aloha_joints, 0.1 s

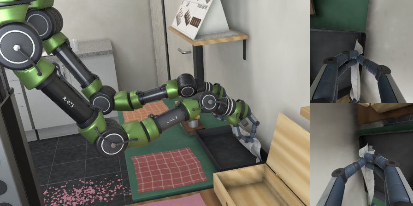R joints -12 25 78 -22 -35 -158, 777 -108 121, 50 0 -87, -87 1 -50, 0, tips 0 2 142, 12 15 146, -12 17 145. L joints -13 23 80 -23 -35 -156, 767 101 118, 51 0 -86, 86 1 51, 0, tips 0 -3 142, 12 -15 145, -12 -17 145. Torso joints 627. Base. Camera 308 -1084 695, 12 92 -37, 98 -17 -10
[-0.231, 0.403, 1.389, -0.397, -0.607, -2.723, 0.00, 0.000, -0.003, 0.142, 0.012, -0.015, 0.145, -0.012, -0.017, 0.145, -0.216, 0.429, 1.359, -0.377, -0.603, -2.751, 0.00, 0.000, 0.002, 0.142, 0.012, 0.015, 0.146, -0.012, 0.017, 0.145, 0.627, 0.000, 0.000, 0.000]

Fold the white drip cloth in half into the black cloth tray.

[-0.236, 0.374, 1.413, -0.399, -0.616, -2.719, 0.00, 0.000, -0.011, 0.137, 0.012, -0.006, 0.142, -0.012, -0.012, 0.143, -0.221, 0.387, 1.401, -0.376, -0.610, -2.743, 0.00, 0.000, 0.011, 0.137, 0.012, 0.006, 0.142, -0.012, 0.011, 0.143, 0.627, 0.000, 0.000, 0.000]
